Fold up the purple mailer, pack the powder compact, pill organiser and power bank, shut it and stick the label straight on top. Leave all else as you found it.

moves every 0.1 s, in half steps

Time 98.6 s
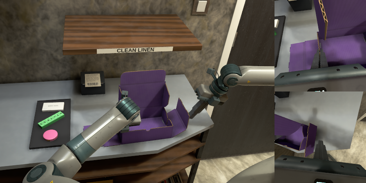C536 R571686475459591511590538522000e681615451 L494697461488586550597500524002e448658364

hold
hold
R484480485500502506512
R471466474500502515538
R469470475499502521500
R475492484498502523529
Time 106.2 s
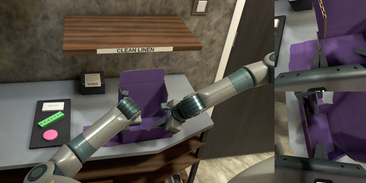C536 R532698467456582538512464592000e636610462 L494697461487586550597500525002e449658364

hold
hold
L499502502500500500500
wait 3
L500500500
hold
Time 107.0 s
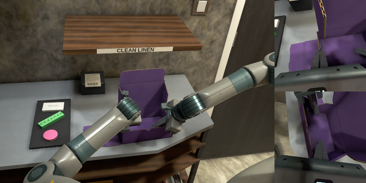C536 R532698467456582537512464592000e637611462 L494697461487585550597500525002e449658364

hold
hold
L500500500500500500528
hold
hold
hold
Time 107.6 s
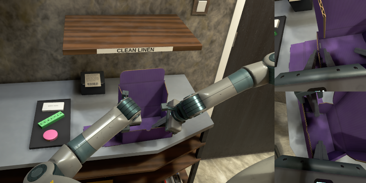C536 R532698467456582538512463592000e637611462 L494697461487585551597500525030e449658364

hold
L500498500498500499500
L500490498496500499500
L503464487
L507428471
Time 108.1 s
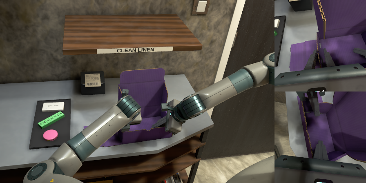C536 R532698467456581538512463592000e637611462 L494695460487586549597500525030e449657365

L509408461
L504412458498498499483
L474440461491498496500
L429470464481500490475
L392494465472500488500
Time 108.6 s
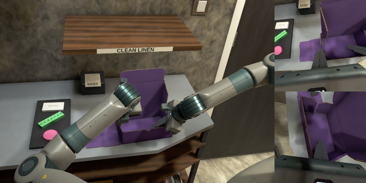C536 R532698467456581538512463592000e637611462 L491679452489589545597499526000e444649363

L376510465470500487500
L378528473473500490500e465478457
L384550482476500496500e472486464
L388566491480500501500e483498473
L391574494481500505500
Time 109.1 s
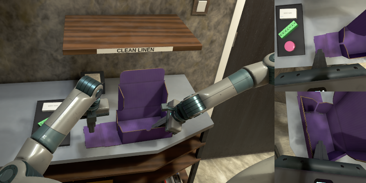C536 R532698467456581538512463592000e637611462 L464686446495596526597498526000e436645354

L415560497486500503500
L452534498
hold
hold
hold
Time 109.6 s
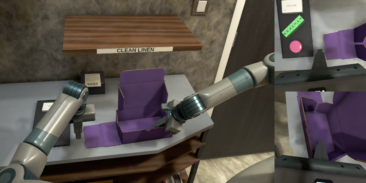C536 R532698467456581538512463592000e637611462 L453694445494598520597501526000e435646352

hold
hold
L500502502
hold
L501502504
L500502502
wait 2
L504520507499500502500
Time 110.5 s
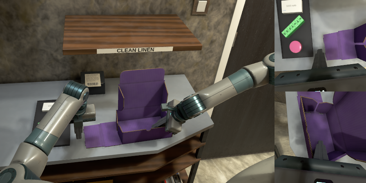C536 R532698467456581538512463592000e637611462 L454694446493598521597501526000e435646352

L510538514497502505500
L521536517
L526518514
L523504509
L518502506500500500500
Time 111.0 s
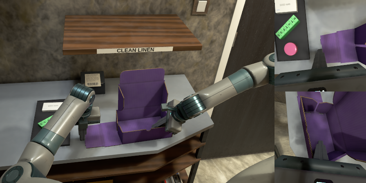C536 R532698467456581538512463592000e637611462 L457699448491598519597504525000e438648356

L514496505500500498500
L514490505500500494500
L514480505502502491500
L516472506503502487500
L520466505505502486500
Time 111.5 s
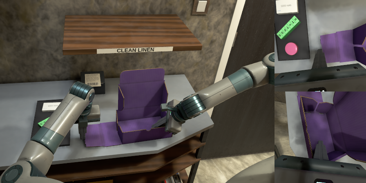C536 R532698467456581538512463592000e637611462 L457696448493598519597502525000e438647356

L522462507504500484500
L527462510
L527466510502500491500
L500486502501500498500
L472514495500500502500
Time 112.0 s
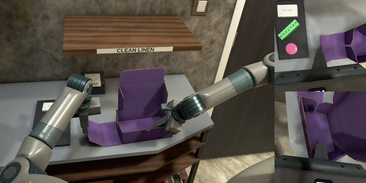C536 R532698467456581538512463592000e637611462 L460689449499598521597496525000e438645357

L461548491500500506500
L474566496498500507500
L500554502498500507500
R500528500 L520526507
L524496506501500498500e504496507
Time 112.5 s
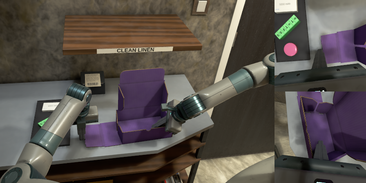C536 R532698467456581538512463592000e637611462 L457699449494598520597501525000e438649355

L517480504502500491500
L519472503504502484500
L522468505505502480500
L526468506506502476500
L531470507506500476500
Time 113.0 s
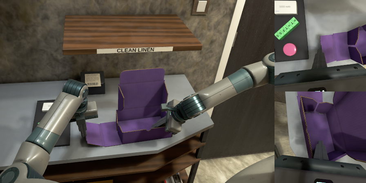C536 R532698467456581538512463592000e637611462 L459693449503597523596491525000e437647354

L543478508504500476500
L555484507505500478510
L564490500507500480507
L561492495508500482528
L550474496509500479500
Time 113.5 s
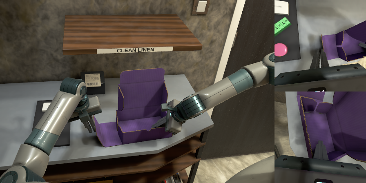C536 R532698466456581538512463592000e637611462 L468688450517595528594475525021e437649352

L554458501512500474536
L554454509514498472500
L559466514512498472514
L573482521511498477500
L589494525512498481492
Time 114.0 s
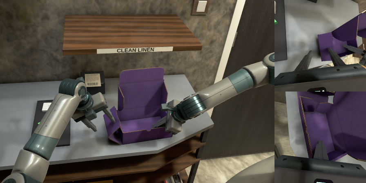C536 R532698466456581538512463592000e637611462 L481681452534587536587456523070e437653351

L599504527509498487500
L599510527509498494500
L575512520
hold
hold
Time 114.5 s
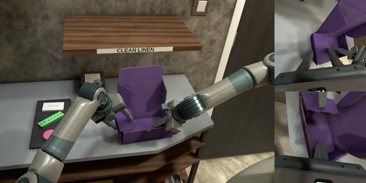C536 R532698466456581538512463592000e637611462 L498682456538583541584451522062e443658356

hold
hold
hold
hold
L498502500
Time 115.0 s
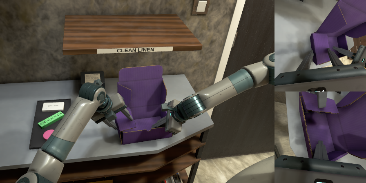C536 R532698466456581538512463592000e637611462 L498682456538583541584450522062e443658356

hold
hold
hold
L500502500500498502493
L509506502501498512500
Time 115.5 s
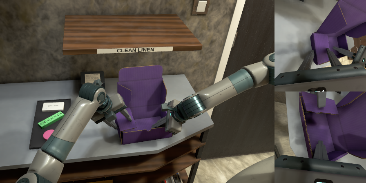C536 R532698466456581538512463592000e637611462 L498682456537583542584451522056e443658355

L518510506502496524500
L520514505501496535500
L514520505498496540497
L505524503496498542500e520472547
L503528503495500545500
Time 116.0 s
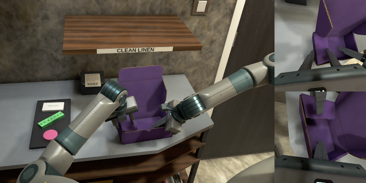C536 R532698466456581538512463592000e637611462 L500685457511590542594477525053e446654363

L495532503497504544500
L486532503497506544500
L470532503500514539500
L460528504499522537500
L449522502501528535500
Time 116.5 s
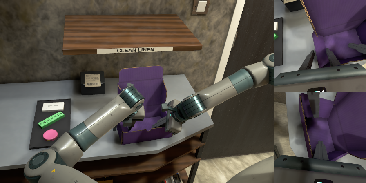C536 R532698466456581538512463592000e637611462 L496691457487590541599508515053e449651369

L449512502501532531500
L468496502501534527500
L483484504500534525500
L498472507500536525500
L502468508500536525500
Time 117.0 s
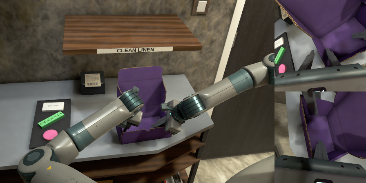C536 R531698466455581538512463592000e637611462 L492690459482587547596526489054e446647368

L506468509498536525500
L506470509498536525500
L508476506497534528500
L507480504497532528500
L507484504495532530500
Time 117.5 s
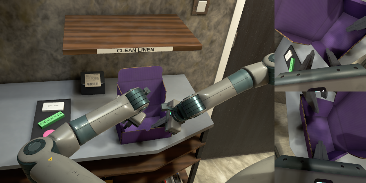C536 R531698466455581538512463592000e637611462 L494684460477583551583544465053e446640370

L505486505495532528500e507466519
L503492505493532529500
L501496504490530527500
L499504504488530528500
L497510503488530528500
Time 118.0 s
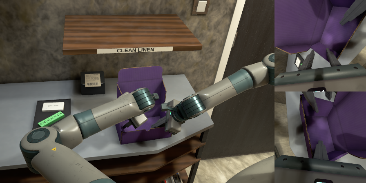C536 R531698466455581538512463592000e637611462 L495683461472581552561556444053e447634374

L495518503492530525500
L490524500494530524500
L485526500495534520500
L481526499496534517500
L483536498497524511500
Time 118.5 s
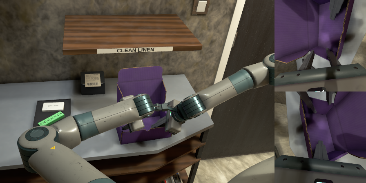C536 R531698466455581538512463592000e637612462 L496685462474578557536563431053e446631373

L485542500496512507500
L486542501
L486540501
hold
hold
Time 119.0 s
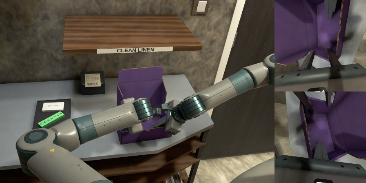C536 R531698466455581538512463592000e637612462 L496686462474576559532565431054e445632372

hold
R503526503497500495500 L495512505491494498509
R503524505 L506490507491488498505
R502520508 L516472500492486494500e522474530
R502518510 L527460491496486491503
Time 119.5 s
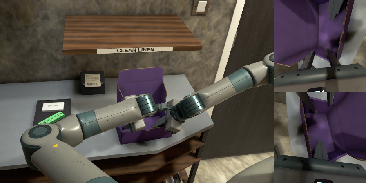C536 R531698467456582537511464593000e637611462 L497684462471578555537562431053e447631375

R502516510500500498500 L527454475500482484500
R502508508 L522460464500476477500
R504478507 L515464459501472473497
R505442503500502498500 L513466460501472471494
R512412491496510499500 L511466460501472471500
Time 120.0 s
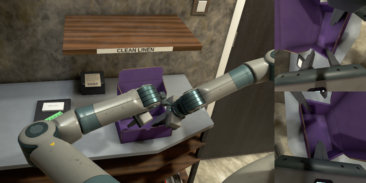C536 R531692468456582536511465593000e638608461 L501675455476583551560554441050e447629375

R521400476490520500500 L513466460502474475500
R529402468486528501500 L509476471502482483500
R530412470486530503500
R519440479490520502500
R510472489
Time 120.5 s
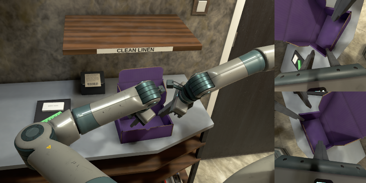C536 R537674463461585537528473592000e642595460 L502672451479584550571548448050e445629373

hold
hold
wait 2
R501500498500502500500
L501498498
L503496497
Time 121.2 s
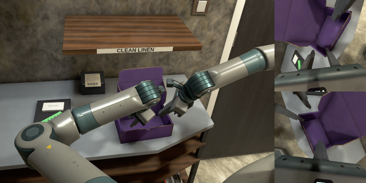C536 R537674463462585537529474592000e642594460 L502672451479584549571548448050e446629373

hold
hold
hold
L501500496
R500498498 L499500496 B500499500
R497498495 L496500493 B501497500
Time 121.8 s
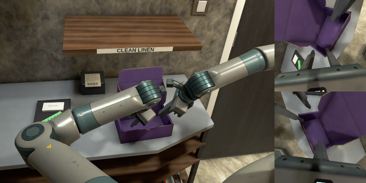C536 R537674463462585537529474592000e642594460 L503671450479584550571548448050e446629373

R494498491 L494498491 B501495500
R491498488 L491498488 B502493501
R488500484 L488498486 B503491501
R483498482 L483498484 B503489501
R481500480 L481500482 B503488501
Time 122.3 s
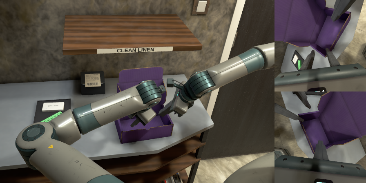C536 R537674463462585537529473592000e641594463 L503671451479584550571548448050e446629373

R480498478e469496500 L480498478 B504487501
R477498475e465494499 L477498475 B504486501
R477498475 L477500475 B504485502
R477498475 L475500475 B505485502
R477498475 L477498475500502500500 B505485501
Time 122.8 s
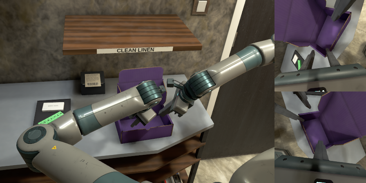C536 R537674463462585537529473592000e639593468 L503671451479584550571548448050e448629371

R475500475500502500500 L476498477 B504485501
R477500475 L478498477 B504486501
R480496476 L480498476 B504487501
R480498478 L480498478 B504488501
R483498482 L481500482 B503489501
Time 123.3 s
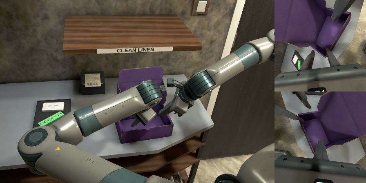C536 R537674463462585537529473592000e637593473 L503671451479584550571548448050e449629369

R485498483 L485498483 B503490501
R488498486 L490498486 B502492501
R491498488 L493498489 B501495501
L494498493 B501497500
L497498495
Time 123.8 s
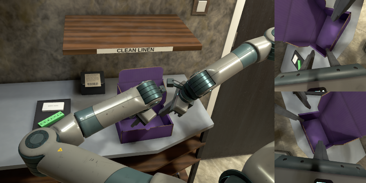C536 R537674463462585537529473592000e635593475 L503671451479584549571548448050e450629368

hold
hold
hold
L481496490500488492507
R504498499498502500500 L459496484502474483513
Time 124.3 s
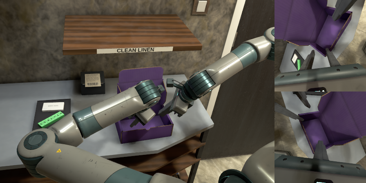C536 R537674463462585537529473592000e635593475 L501671450479585549574546451062e449629367

R510498506487508505500 L441498478502464477500
R518498514476514512500 L436498477502462475506
R526500522467518517500 L436496477500462475500
R533500523465520517500 L439496478500464475506
R533500523463520516500 L435496479502464475500
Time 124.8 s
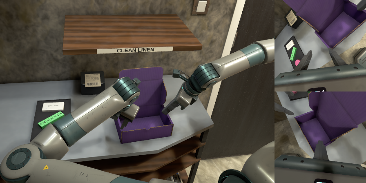C536 R541674467458587524541495591000e647598477 L487671445483588544592530475075e444631355

R530498521463520516500 L427502479502464475503
R528500522463522516500 L409506484502466477500
R528498522465522517500 L397512491501468479500
R528500522465520517500 L385520500502474483500
R528500522463520518500 L382522505500478485500e491502457
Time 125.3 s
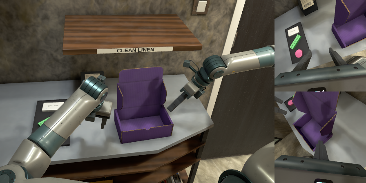C536 R547674472449586507554526580000e664605477 L465674443488590541599514499078e440632340

R528500522463520518500 L378526508501480487500e493500465
R530500521463522518500 L378524508501482489500
R530500521465522517500 L378524508501482489500
R530500521463520516500 L378524508501482489500
R528498522463520516500 L380524507501482489500
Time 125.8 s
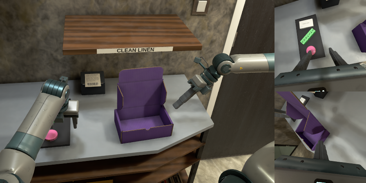C536 R553674477439579492561553559000e678613475 L437680445492591540599504513078e439632334

R528500522463520516500 L387524508502482491500
R528498520465522517500 L423516505
R530500521465520517500
R530498521465520517500 L494498500500498500500
R530500521465520517500
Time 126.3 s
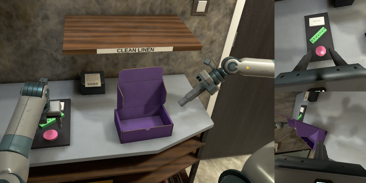C536 R559675482428567482560573532000e689622471 L424683446492591540598500519078e439633335

R525500516468518514500e533532483
R520500514474516513500e522522488
R512498507484510508500e513514493
hold
R502498500
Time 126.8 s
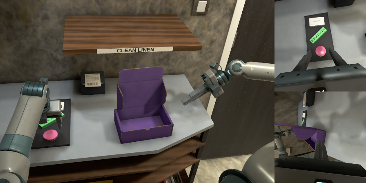C536 R562675485421558480557581515000e695627468 L424683446492591540598500520078e439633335

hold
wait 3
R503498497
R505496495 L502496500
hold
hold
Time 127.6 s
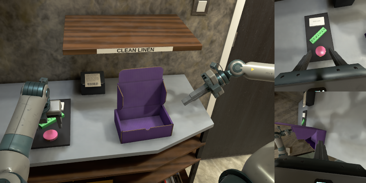C536 R563675484421559480557581515000e695627468 L424683446492591540598500520078e439633335

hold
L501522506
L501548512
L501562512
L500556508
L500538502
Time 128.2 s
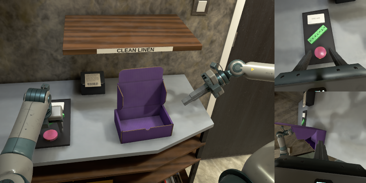C536 R563675485422559480557581515000e695627468 L424692449492592540598500520078e440637337

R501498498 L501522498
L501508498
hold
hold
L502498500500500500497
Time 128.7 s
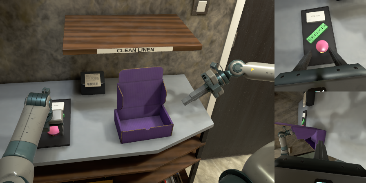C536 R563675485421559480557581515000e695627468 L424695449492591540598500520078e441639337

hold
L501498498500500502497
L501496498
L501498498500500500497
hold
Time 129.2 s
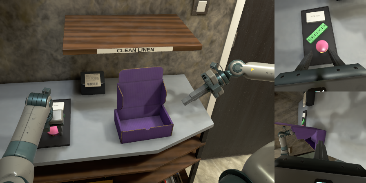C536 R563675485421559480557581515000e695627468 L424695449492591540598500520069e441639337

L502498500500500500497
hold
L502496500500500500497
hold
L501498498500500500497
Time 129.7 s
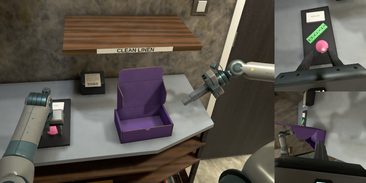C536 R563675485421559480557581515000e695627468 L424695449492591540598500520063e441639337

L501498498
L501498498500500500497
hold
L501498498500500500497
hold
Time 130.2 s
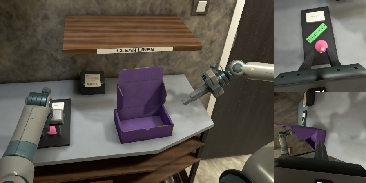C536 R563675485421559480557581515000e695627468 L424695449492592540598500520054e441639337

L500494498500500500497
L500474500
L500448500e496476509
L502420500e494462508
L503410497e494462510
